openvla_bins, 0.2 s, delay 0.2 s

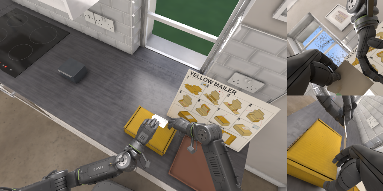R 150 172 753, -6 49 87, -72 -63 30, 44, tips 13 11 104, 17 68 106, 3 68 105, -10 68 102, -23 70 92. L 55 124 697, 44 -41 80, -37 73 58, 0, tips 13 -39 104, 18 -46 105, 2 -44 105, -9 -36 100, -23 -40 92. Base. Camera 844, 5 -49 -87

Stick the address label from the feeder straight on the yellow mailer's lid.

128 128 128 128 128 128 139 128 128 128 128 128 128 128 128 128 128 128 128 128 128 128 126 138 139 133 123 133 0 128 128 128 128 128 128 128 128 128 128 128 128 128 128 128 128 128 128
